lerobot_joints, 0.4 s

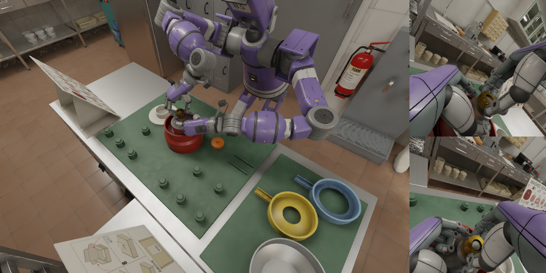R joints 152 16 -109 99 85 -93 115, 533 -39 1047, 0 -1 -100, 79 -61 0, 30, tips 16 25 124, 24 69 125, 6 70 125, -10 43 55. L joints 106 48 -86 107 105 -11 52, 535 -35 1018, -20 -94 -29, -98 21 0, 26, tips 15 -18 124, 15 -74 126, 6 -44 65, -10 -42 57. Torso joints 378. Base. Camera 892 434 1585, -46 -44 -77, -66 75 -4
{"right_j1.pos": 151.8, "right_j2.pos": 16.2, "right_j3.pos": -109.2, "right_j4.pos": 99.4, "right_j5.pos": 85.3, "right_j6.pos": -93.0, "right_j7.pos": 115.4, "right_grip.pos": 31, "right_thumb_x.pos": 15.9, "right_thumb_y.pos": 24.8, "right_thumb_z.pos": 123.9, "right_index_x.pos": 24.0, "right_index_y.pos": 69.1, "right_index_z.pos": 125.1, "right_middle_x.pos": 6.2, "right_middle_y.pos": 69.7, "right_middle_z.pos": 124.6, "right_ring_x.pos": -10.1, "right_ring_y.pos": 42.8, "right_ring_z.pos": 55.5, "left_j1.pos": 105.8, "left_j2.pos": 47.8, "left_j3.pos": -86.0, "left_j4.pos": 106.7, "left_j5.pos": 105.2, "left_j6.pos": -10.9, "left_j7.pos": 52.3, "left_grip.pos": 27, "left_thumb_x.pos": 15.5, "left_thumb_y.pos": -18.4, "left_thumb_z.pos": 124.2, "left_index_x.pos": 15.3, "left_index_y.pos": -74.0, "left_index_z.pos": 125.5, "left_middle_x.pos": 6.2, "left_middle_y.pos": -44.3, "left_middle_z.pos": 64.8, "left_ring_x.pos": -10.0, "left_ring_y.pos": -42.1, "left_ring_z.pos": 57.1, "t1.pos": 377.7, "forward.pos": 0.0, "left.pos": 0.0, "turn_left.pos": 0.0}

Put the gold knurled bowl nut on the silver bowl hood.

{"right_j1.pos": 148.6, "right_j2.pos": 34.1, "right_j3.pos": -105.1, "right_j4.pos": 110.3, "right_j5.pos": 78.8, "right_j6.pos": -66.5, "right_j7.pos": 67.9, "right_grip.pos": 38, "right_thumb_x.pos": 14.6, "right_thumb_y.pos": 21.2, "right_thumb_z.pos": 124.0, "right_index_x.pos": 24.1, "right_index_y.pos": 72.5, "right_index_z.pos": 125.1, "right_middle_x.pos": 6.2, "right_middle_y.pos": 73.1, "right_middle_z.pos": 124.8, "right_ring_x.pos": -10.0, "right_ring_y.pos": 42.0, "right_ring_z.pos": 56.1, "left_j1.pos": 105.7, "left_j2.pos": 47.8, "left_j3.pos": -85.9, "left_j4.pos": 106.6, "left_j5.pos": 105.4, "left_j6.pos": -11.0, "left_j7.pos": 52.0, "left_grip.pos": 11, "left_thumb_x.pos": 15.4, "left_thumb_y.pos": -25.3, "left_thumb_z.pos": 123.2, "left_index_x.pos": 15.7, "left_index_y.pos": -66.4, "left_index_z.pos": 124.4, "left_middle_x.pos": 6.2, "left_middle_y.pos": -45.0, "left_middle_z.pos": 64.7, "left_ring_x.pos": -9.9, "left_ring_y.pos": -41.4, "left_ring_z.pos": 56.6, "t1.pos": 378.0, "forward.pos": -0.1, "left.pos": 0.0, "turn_left.pos": 0.0}
